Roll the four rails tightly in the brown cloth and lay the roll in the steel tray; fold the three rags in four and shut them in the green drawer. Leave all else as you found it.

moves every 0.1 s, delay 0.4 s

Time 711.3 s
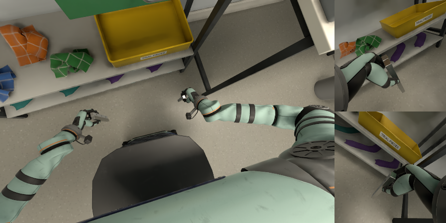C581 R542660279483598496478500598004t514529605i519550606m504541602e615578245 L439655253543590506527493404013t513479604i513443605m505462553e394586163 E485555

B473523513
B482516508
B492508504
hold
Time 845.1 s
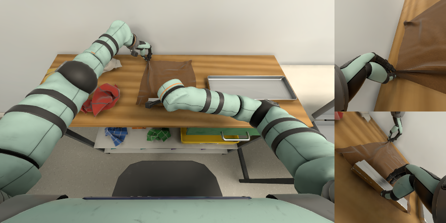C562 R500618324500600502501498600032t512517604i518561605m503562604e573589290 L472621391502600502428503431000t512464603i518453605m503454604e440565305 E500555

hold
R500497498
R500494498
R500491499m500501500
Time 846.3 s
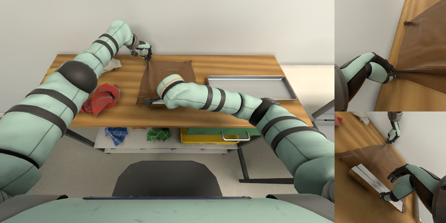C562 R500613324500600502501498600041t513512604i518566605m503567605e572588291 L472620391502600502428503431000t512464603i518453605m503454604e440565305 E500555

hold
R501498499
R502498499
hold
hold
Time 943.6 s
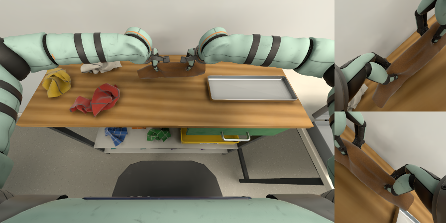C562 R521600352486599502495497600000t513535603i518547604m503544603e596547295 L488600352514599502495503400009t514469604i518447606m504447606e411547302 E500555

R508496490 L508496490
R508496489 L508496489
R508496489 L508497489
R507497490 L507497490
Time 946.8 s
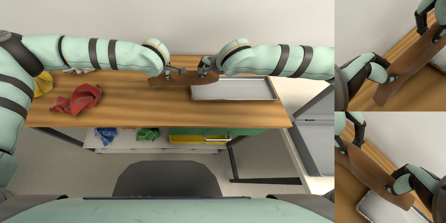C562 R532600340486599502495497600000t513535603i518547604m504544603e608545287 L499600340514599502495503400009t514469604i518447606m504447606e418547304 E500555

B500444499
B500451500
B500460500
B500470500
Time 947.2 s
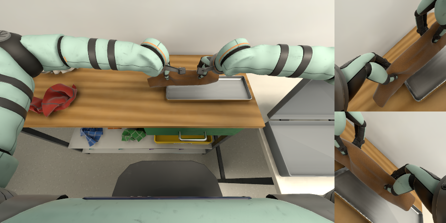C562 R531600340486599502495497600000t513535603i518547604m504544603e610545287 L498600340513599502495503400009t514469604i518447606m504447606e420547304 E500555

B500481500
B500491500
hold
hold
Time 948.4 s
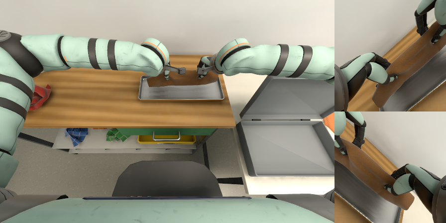C562 R532600340486599502495497600000t513535603i518547604m504544603e607545287 L498600340514599502495503400009t514469604i518447606m504447606e417547304 E500555

R500498489 L499498490
R500498490500499500500 L500499490500500499500
R500498490 L499499490
R500498490 L499499490
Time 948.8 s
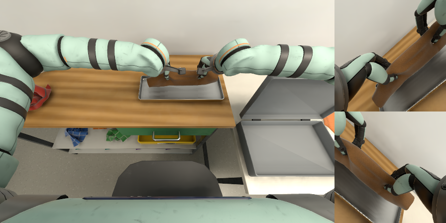C562 R532600340486599502495497600000t513535603i518547604m504544603e608545287 L499600340514599502495503400009t514469604i518447606m504447606e418547304 E500555

R499499491 L499499491
R500499491 L499498491
R500498490 L499498490
R500498490 L499499490
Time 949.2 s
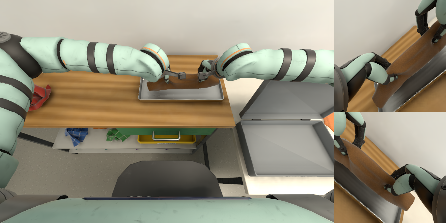C562 R532600336486599502494497600000t513535603i518547604m504544603e609546286 L499600336515599502495503400009t514469604i518447606m504447606e417547304 E500555

R500498490 L499499490
R499499491 L499499491
R499501495 L499501495
R499503499 L499503499
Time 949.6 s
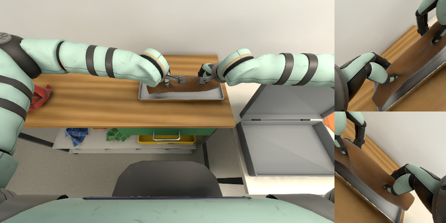C562 R532601332486599502494497600000t513535603i518547604m504544603e610546285 L499601333515599502495503400009t514469604i518447606m504447606e417548304 E500555

R499504501 L499504501
R500504501 L500505501
R500504500 L500505500
R499504500 L499504500
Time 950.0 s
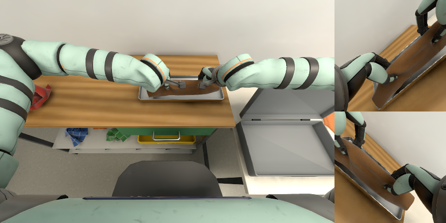C562 R532602330486599502494497600000t513535603i518547604m504544603e610547284 L499602330515599502495503400009t514469604i518447606m504447606e417548304 E500555

R499503502 L499503502
R499502503499500500500 L499502503500500500500
R499502504 L499502504
R499502504 L499502504500500500500
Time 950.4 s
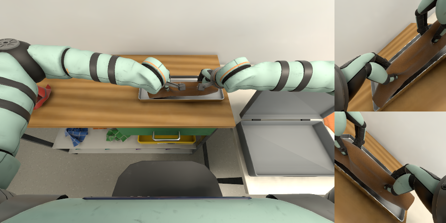C562 R532606331486599502494497600000t513535603i518547604m504544603e610550284 L499606331514599502495502400009t514469604i518447606m504447606e417551304 E500555

R500502504 L499502504499500500500
R500502503499500500500 L499502503
R499502503 L499502503
R499501504499500500500 L499502504499500500500
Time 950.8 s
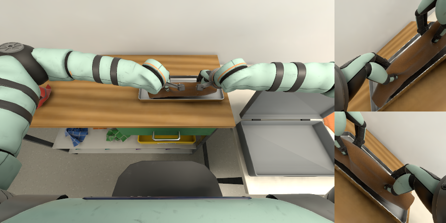C562 R532608333486599501494498600000t513535603i518547604m504544603e609551285 L499609333514599501495502400009t514469604i518447606m504447606e417553304 E500555

R499500505497500499500 L499500505497500500500
R500499506496500499500 L500499506496500500500
R499498507495500500500 L499498507496500500500
R499497507495500500500 L499498507495500500500
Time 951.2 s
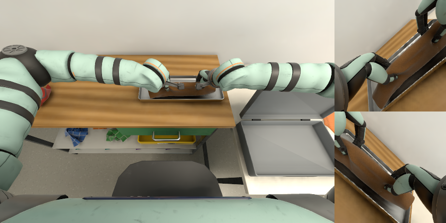C562 R532611335486599499494500600000t513535603i518547604m504544603e608552286 L498611335514599500495500400009t514469604i518447606m504447606e418554304 E500555

R499498506495500500500 L499498507495500501500
R499498506495500500500 L499498506495500500500
R499498506495500500500 L499498505496500500500
R499498506495500499500 L499499505496500500500
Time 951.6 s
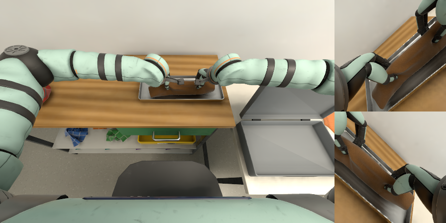C562 R532612338487599494494506600000t513535603i518547604m504544603e606552287 L499612338514599494495495400009t514469604i518447606m504447606e418554304 E500555

R500499505495500499500 L500500505495500500500
R500500505495500500500 L500500505495500500500
R499500505495500500500 L499500505495500500500
R499499505495500499500 L499501505495500500500
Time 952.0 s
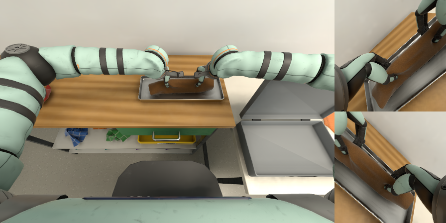C562 R532613341487598485494515599000t513535603i518547604m504544603e603551290 L498613341513598485496486401009t514469604i518447606m504447606e420554304 E500555

R499500504495500499500 L499501504496500500500
R499500503496500500500 L499501503496500500500
R499501502496500500500 L500501502496500501500
R499502503496500500500 L500502502496500501500
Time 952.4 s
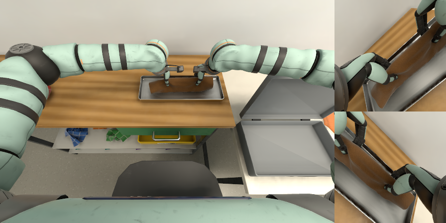C562 R532614344487597478494522597000t513535603i518547604m504544603e601551292 L499614344514597478496478402009t514469604i518447606m504447606e422554305 E500555

R500502503495500500500 L499503503496501500500
R500503503495501499500 L499503503496500500500
R499503502 L499503502
L500503501499500500500
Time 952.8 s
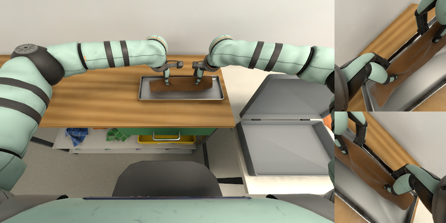C562 R532615346488595471494528596000t513535603i518547604m504544603e599551294 L499615346513595471496472404009t514469604i518447606m504447606e424554306 E500555

hold
hold
hold
hold
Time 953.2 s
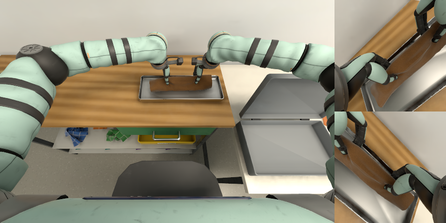C561 R532615347488593466495534594000t513535603i518547604m504544603e597551296 L499615347513593466496467406009t514469604i518447606m504447606e426555307 E500555

hold
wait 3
R500502499t504528485 L499501499
Rt503522488i499486493m500495498 Lt503473487i498520492m500511495
R500501499t501507497i499496498m500502501 Lt501488495i499510496m500505497
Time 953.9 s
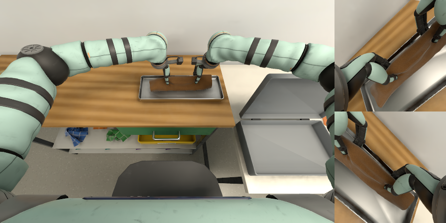C561 R532615348488593466495534594000t513535603i518547604m504544603e597551296 L499615348513593466496466406009t513469604i518447606m504448606e426555307 E500555

R500500499t500495501i500503501m500506502 L499499499t499501500i500502499m500501499
R500499499t499487502i499510502m500513503 Lt499509500i501495500m500495499
R500498499t499491502i499506502m500508503 L499498500t499505500i501498500m500498500
R500497499t499487501i499509501m500509501 Lt499509500i500493500m500493500
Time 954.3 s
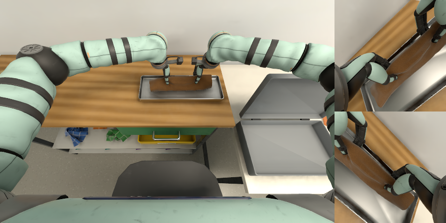C561 R532615347488593466495534594000t513535603i519547604m503544603e597551296 L499615347513593466496466406009t513469604i518447606m503448606e426555306 E500555

Rt500496500i499502500m500501500 L499496498t500504500i500497500m500498500
R500496499t500494499i500506499m500505499 L499496498t500507500i500492500m500493500
R500496500501500500500t501501499i500499499m500500499 L500496499501500500500t500501500i500497500m500498500
R499496500t500495500i500504500m500506500 L500496500t500506500i500494500m500493500
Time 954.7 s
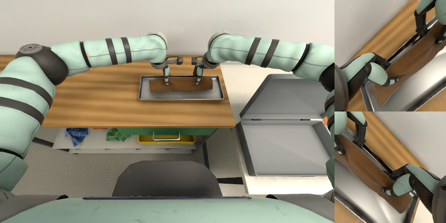C562 R532615347488593465495534594016t513526605i518555606m503554606e597550295 L499615347513593466496466406019t513476604i518445605m503445605e425554305 E500555

R499495500502500500500t500498500i500502500m500503500 L499495500502500500500t500502500i500499500m500498500
R499493500503500500500t500492500i500508500m500508500 L499493500503500500500t500507500i500494500m500493500
R500490500503500500500t500498500i500503500m500502500e501494500 L499491500503500500500t500502500i500499500m500499500
R500489500504499500500t500493500i500506500m500506500e501493500 L499490501503500500500t500507500i500494500m500494500
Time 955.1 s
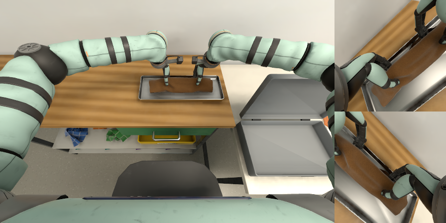C562 R532614347488593466495533594027t512520604i518560605m503559605e597550295 L499614347513593466496467406031t512482604i518438605m503439606e425554306 E500555

R499489500504500501500t500498500i500501500m500502500 L499489501504500500500t501502500i500499500m500499500
R499490501503500501500t500493500i500506500m500507500 L500489501504500500500t501507500i500494500m500494500
R500490501504500500500t500492500i500507500m500507500 L500489500504500500500i500495500m500495500
R500488499504500500500 L499488499504500500500t500505500
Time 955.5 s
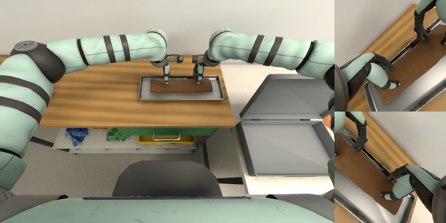C562 R532612348488594469495530595037t512515604i518565606m503565605e598548295 L498612348513594470496470405041t512487604i518434605m503434606e425552306 E500555

R499486497504500500500 L499487498504500500500e497491500
R499485498505500500500 L499486497505500499500
R499485498505500500500 L500485497505500499500
R499486497504500501500 L500486498504500500500
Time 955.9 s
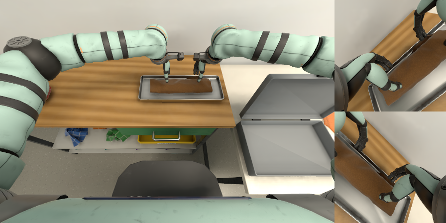C562 R532608349488596475494524597049t512509604i518570606m503571605e599546294 L498607349513596475496476403051t513492605i518429606m503429606e424550306 E500555

R500487498504500501500 L499487498504500500500
R500492498 L500491498
hold
R499498499
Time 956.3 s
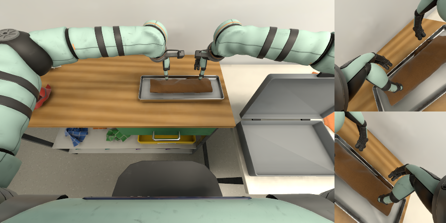C562 R532602348488598482494517598056t512505604i518574606m503573605e601543293 L499602348514597482496483402055t513495605i518427606m503427606e422546306 E500555

L499499499
hold
hold
hold
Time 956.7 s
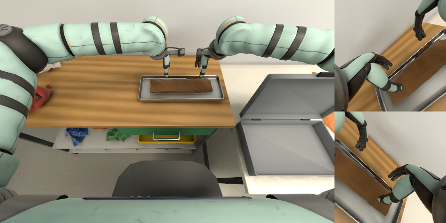C562 R532599348487598485494514599056t512505604i518574606m503574605e602542292 L499599348514598486496486401055t513495605i518427606m503427606e421544306 E500555

L500499499
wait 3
R500505496503500500500t501498500i500502500m500502500 L499505496503500500500t500503500i500497500m500497500
R500512493507500500500i500503500m500503500 L499512494507500500500
R500514492508500500500t500496500i500504500m500504500 L500514493508500500500t500504500i500495500m500495500
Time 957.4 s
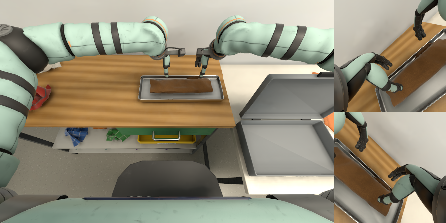C562 R532599348487598485494514599056t512505604i518574606m503574605e602542292 L499599348514598486496486401055t513495605i518427606m503427606e421544306 E500555

R499514493507500500500t500498500i500502500 L500514492507500500500i500497500m500497500
R499515493507500501500t500495500i500504500m500504500 L500514492507500499500t500505500i500496500m500496500
R500515493507500501500 L500514493507500499500
R500513495 L499513496
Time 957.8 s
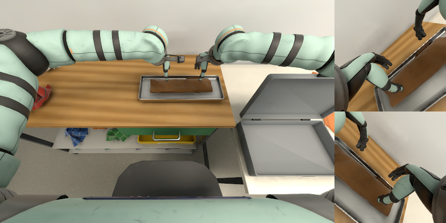C562 R532602347487599492494508600060t513503604i518576606m503576605e603544291 L498603347514599492496493400060t513497605i518424606m503424606e420546305 E500555

R499511497 L499512498
R499510499 L499511499
R500511499 L499511499
R500511499 L499510499
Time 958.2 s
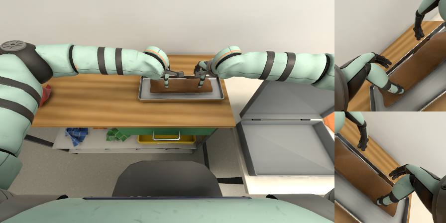C562 R532609345486599501494498600069t513498604i518580606m503580605e606550289 L499609345514599502496502400069t513502605i518420606m503420606e419552305 E500555

R500510499 L500510499
R499508499 L500508499
R499506499 L499506498
R500505499 L499505499
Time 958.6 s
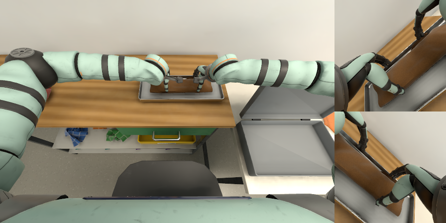C562 R532615344486599501494498600070t513498604i518580606m503580605e605554288 L498615345514599502496502400070t513502605i518420606m503420606e419556304 E500555

R500506499 L499505499
R500506499 L500505499
R499505499 L500505499m501500500
Rm501500500
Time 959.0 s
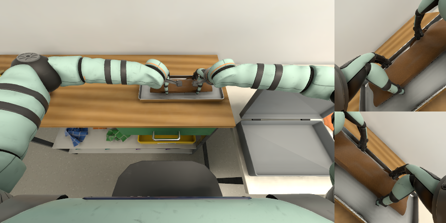C562 R532619345486599502494497600070t513498604i518580606m503581605e605557289 L498619345514599502496503400070t513502605i518420606m503420606e420559304 E500555

hold
Ri500499499 Li499500500
hold
Rt500503500i500498500m500497500 Lt500497500i500502500m500502500
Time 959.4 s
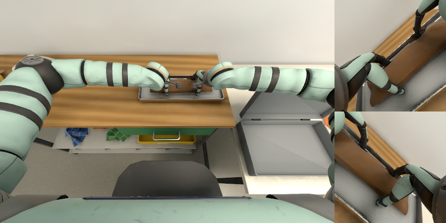C562 R532621345486599502494497600070t513498604i518581606m503581605e604559288 L499621345514599502496503400070t513502605i518420606m504419605e420561303 E500555

R500499498t500505501i500497501m499498501 Lt500495501
Rt500513501i500491501m499495500 Lt500484501i500510501m500506500
Rt500503500i500497500m500499500 Lt501472498i499518500m500510499
Rt500508500i500493500m500496500 Lt502468496i499520499m500511499
Rt500495499i500502500m500500501 L499500499t501479497i500513499
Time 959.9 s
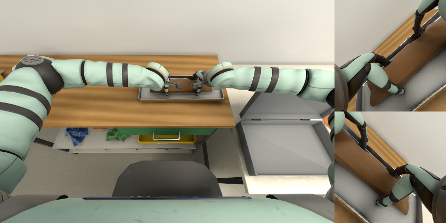C562 R532621345486599502494497600069t513498604i518580605m504580605e604559288 L499621345514599502496503400070t513502605i517420606m504419605e420561303 E500555

Rt500501500i500497500m500498500 Lt501478497i500515499m500507500
Rt500511499i500491500m500495500 L499500499501500500500t501482498i500513499
Rt501522498i500484499m500492499 Li500514499
R499500498t502533493i499477497m500487498 Lt502470493i499521497m500511498
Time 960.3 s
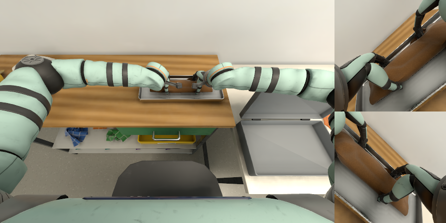C562 R532621345486599502494497600059t513506605i518576605m504578605e605559289 L499621345514599502496502400054t513492605i517426606m504426605e420561304 E500555

Rt502535492i499475497m500487499 Lt502467492i499523497m500512498
R500500497t503536491i499474496m500487498 L499500498t502466491i499524496m500512498
Ri499473496m500486498 Lt503464491i500525496m500513498
Rt503537490i499472496m500485498 Lt503463490i500526495m500515498
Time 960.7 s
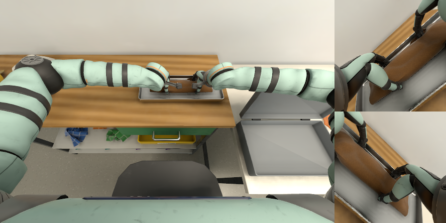C562 R532621345486599502494497600055t513507605i518575605m504575605e605559288 L499621345514599502495503400054t513492605i518426606m504426605e420561303 E500555

Rt503537489m500484498 Li499527495m500516498
Rt503538489i500471495 Lt503462489i499527495
hold
Rm500483498 Li499528495m500517498
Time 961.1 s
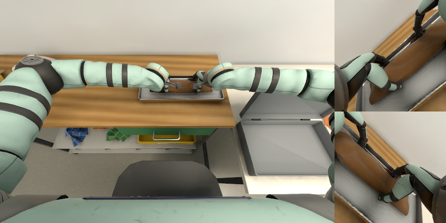C562 R532621344486599502494497600054t512508605i518575605m504574605e605559288 L499621344514599502495503400053t513492605i518427606m504427605e420561303 E500555

Ri499470495 Lm500517497
hold
Rm500483497
hold
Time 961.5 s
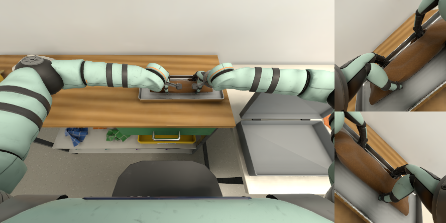C562 R532621344486599502494497600053t513508605i518574605m504574605e605559288 L499621344514599503495503400052t513492605i518427606m504427605e420561303 E500555

R499498498t503539489 L499498499
R499497498 L499497499
R500496499 L499495499
R500494499 L499494499i500528494
R499493498 L499493499
R499493498 L499493498
R499492498m500483497 L499492498t503460488e501493501
R500492498t503540488 L499492499
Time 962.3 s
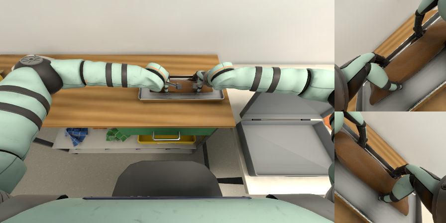C562 R532621344486599501494498600053t513508605i518574605m504574605e605558288 L498621344514599503495503400052t513493605i517428606m504428605e420560303 E500555

R500492499 L500492499
R500491499 L499490498
R500490499 L499490498
R500491498 L499491499
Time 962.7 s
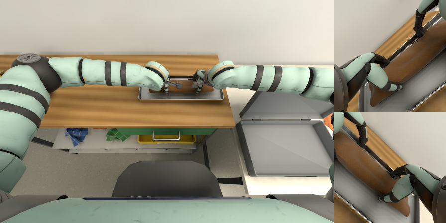C562 R532619344486599501494498600053t513508605i518574605m503573605e605558288 L498619344514599503495503400052t513493605i518428605m504428605e420559303 E500555

R499492498 L499492499
R499491499 L499492498
R499490499 L499491498
R499490498 L499490498
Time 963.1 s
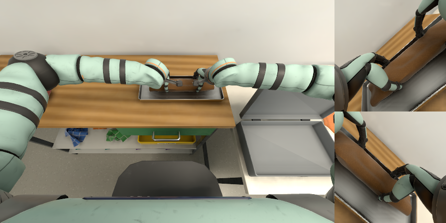C562 R532616344486599501494498600053t513507605i518573605m503573605e605556288 L498616344514599503495503400052t513493605i518428605m504428605e419557304 E500555

R500490498501500500500 L499489498
R500490498e499493502 L499489499
R500490498 L499489499
R499489499 L499489499
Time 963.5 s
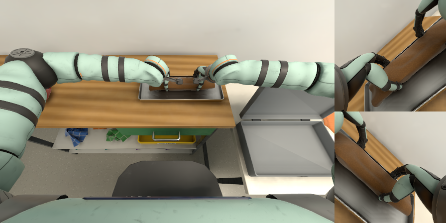C562 R532614344486599501494498600053t513507605i518573605m503573605e605554288 L498614344514599503496503400052t513493605i518428605m504428605e419556304 E500555

R499489499 L499489499
R500489498 L499490498
R500489498 L499489498
R499489499 L499489499
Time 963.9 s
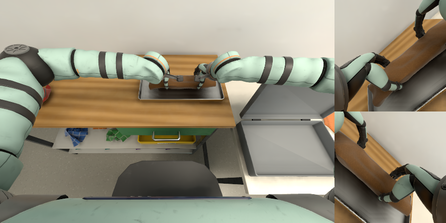C562 R532611344486599502494497600053t513507605i518573605m503573605e606552288 L498611344514599503495503400052t513493605i518428605m504428605e419554304 E500555

R499489499 L499489499
R500489499 L499489499499500500500
R500489499 L500488499
R500488499 L500488499
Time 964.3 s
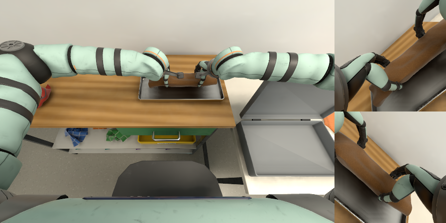C562 R532607344486599502494497600053t513507605i518573605m503573605e606549288 L498607344514599503495503400052t513493605i518428605m504428605e418552304 E500555

R499488499 L499488499
R499489499 L499489499
R499489499 L499489499
R499489499 L499489499
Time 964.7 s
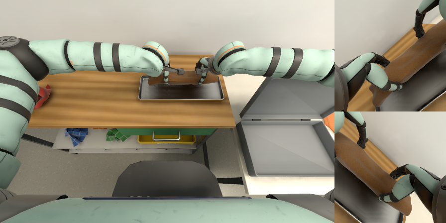C562 R532604344486599502494497600053t513507605i518573605m503573605e606547288 L498604344514599502495503400052t513493605i518428605m504428605e418549304 E500555

L499492499
hold
hold
hold
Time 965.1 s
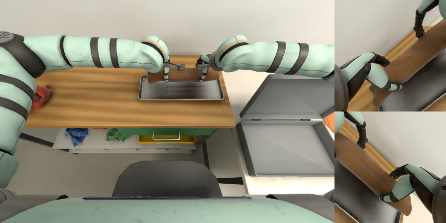C562 R532600344486599502494497600053t513507605i518573605m503573605e606545288 L498600345514599502495503400052t513493605i518428605m504428605e418547304 E500555

R497500500 L497500500
R494503502 L494503502
R493504504 L493505504
R493504504 L493505504
R492503505 L491503505
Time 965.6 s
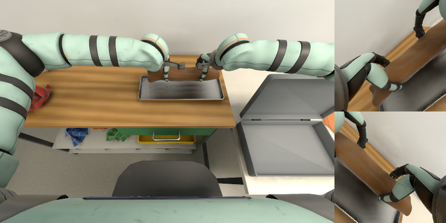C562 R532600345486599502494497600053t513507605i518573605m503573605e606545288 L498600345514599502495503400052t513493605i518428605m504428605e418547304 E500555

R490501507 L489501507
R489501508 L488500508e494500498
R488501508 L488501508e495500498
R489501508 L488501508e495502498
